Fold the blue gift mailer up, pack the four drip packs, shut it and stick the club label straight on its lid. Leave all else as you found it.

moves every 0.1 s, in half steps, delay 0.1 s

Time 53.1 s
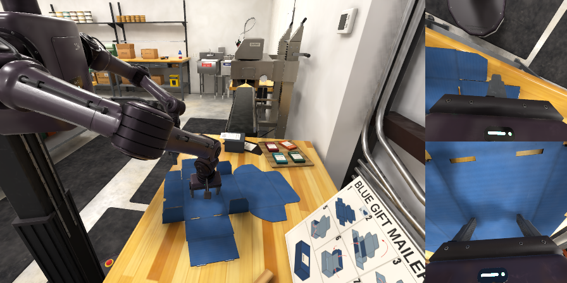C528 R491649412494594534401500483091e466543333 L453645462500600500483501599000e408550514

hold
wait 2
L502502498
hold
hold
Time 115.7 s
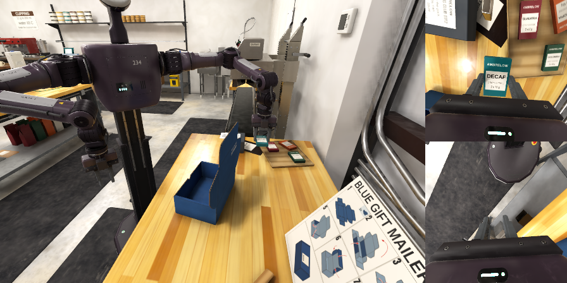C528 R397630408500600500583500555030e331539386 L558620476501600500599499489055e524531537

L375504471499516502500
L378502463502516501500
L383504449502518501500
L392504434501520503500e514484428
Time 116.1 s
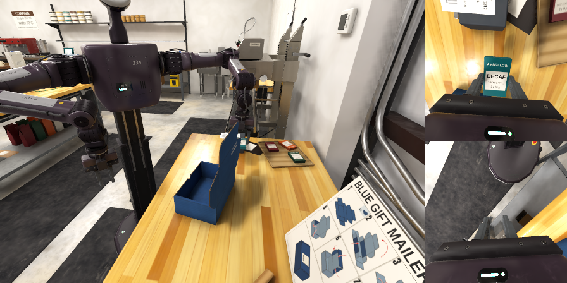C528 R397630408500600500583500555030e331539386 L531620469501600500597499477055e523532539

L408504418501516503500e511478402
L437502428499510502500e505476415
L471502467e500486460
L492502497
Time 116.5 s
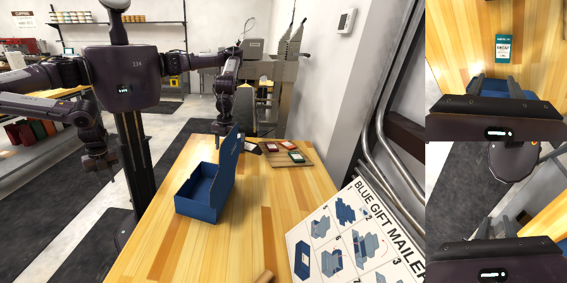C528 R397630408500600500583500555030e330540386 L512620452500600500594500466051e526529521

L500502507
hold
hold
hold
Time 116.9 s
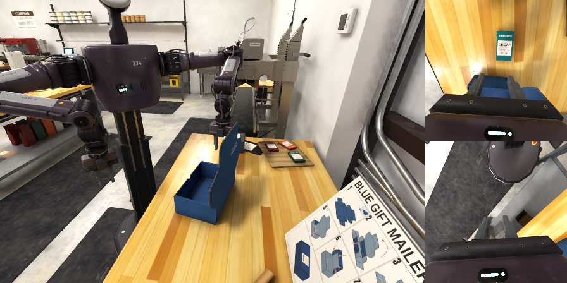C528 R397630409500600500583500555030e330540386 L511620452500600500594500466051e526529520

L512512537500496500523
L527526572500492500500
L534546572500492500500
L535566552500494500500
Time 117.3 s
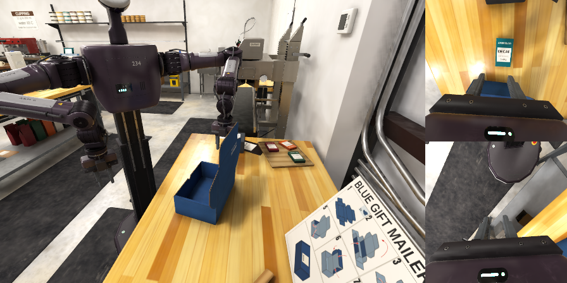C528 R396630408500600500583499555030e330540386 L514623459500600500595500469051e525531528

L533580522501496498500
L527584499
L513570492e505510474
L501550498e502506482
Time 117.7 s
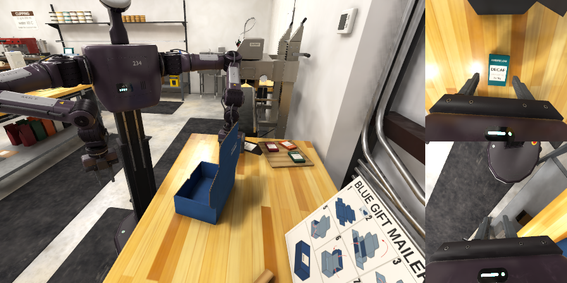C528 R397630408500600500583500555030e331540386 L522639466500600500596500471074e525536530

L499540502e502504487
L498538503e502504487
L499524502
L498508499
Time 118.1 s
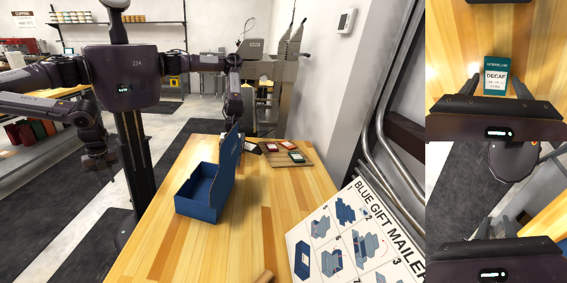C528 R396630408500600500583500555030e330540386 L522649466500600501596500471074e526538526

hold
L497500501500500500475
hold
hold
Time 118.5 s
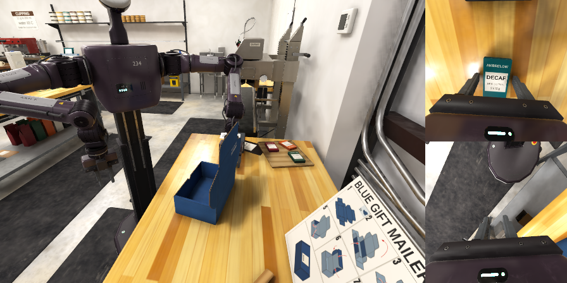C528 R397630408500600500583500555030e330540386 L522650465500600501596500471074e526538525

hold
hold
hold
hold
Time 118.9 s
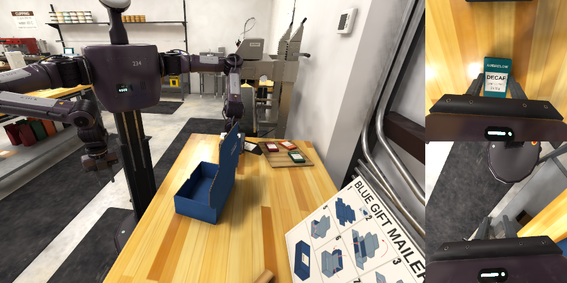C528 R397630408500600500583500555030e330540386 L522650465500600501596500471054e526538525

hold
hold
hold
L500504500
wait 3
R499502502 L498460503
L493418503
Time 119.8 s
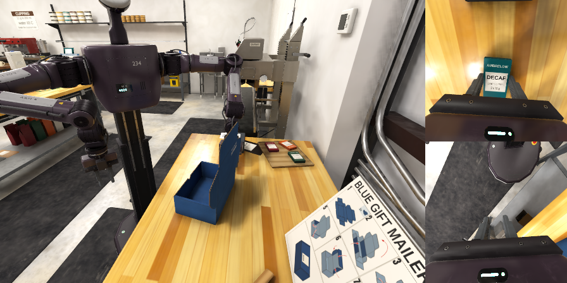C528 R396630408500600500583500555030e331540386 L522650465500600501596500471054e526538525

L481402507
L468406508500500500500
L459418485
L452434452e506468454
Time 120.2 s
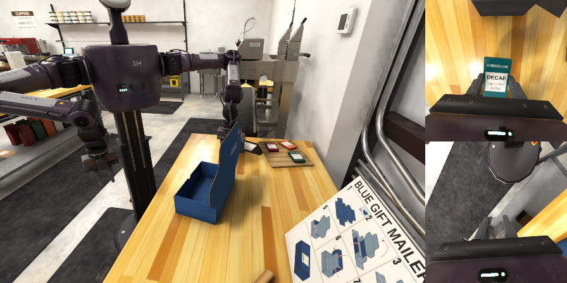C528 R397630408500600500583500555030e330540386 L519630466500600500596500472054e525534534

L453462419502502501500e509468410
L452488397502504501500e503476382
L452502390500504500500e493478379
L452502390498504499500e481472380
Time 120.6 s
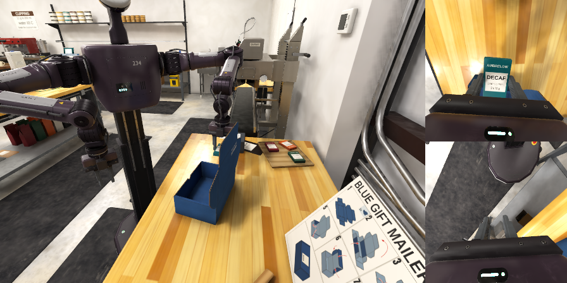C528 R397630408500600500583500555030e331540386 L509620450500600501595500470054e526529517

L454500391498504499500e470476382
L456502392498504499500e460488386
L457502391497504501500e453498393
L457502391499504502500e444502396
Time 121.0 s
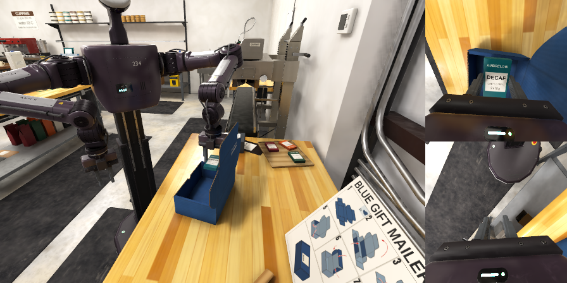C528 R396630408500600500583500555030e330540386 L499621425500600501595500467054e520526490

L457502391500504500500e433500399
L459504399498504499500
L473502439
hold
